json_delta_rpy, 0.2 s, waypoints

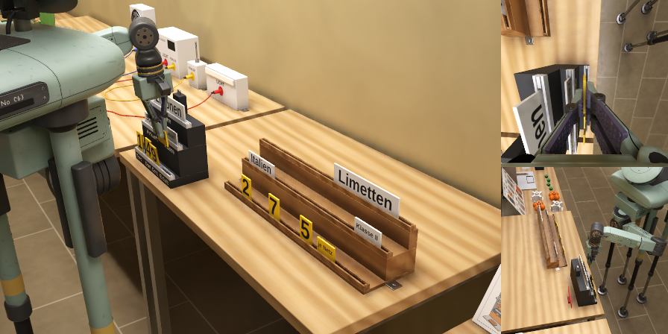R 575 119 955, 6 -4 -100, -92 40 -7, 3. Base. Camera -468 -918 1523, 73 53 -43, 57 -82 -4

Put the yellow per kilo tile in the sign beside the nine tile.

{"arm": {"position": {"x": -0.6, "y": 4.2, "z": -34.0}, "rotation": {"roll": 0.2, "pitch": -0.1, "yaw": 0.1}, "grip": 0.00}, "base": {"forward": -0.1, "left": 0.0, "turn_left": 0.0}}
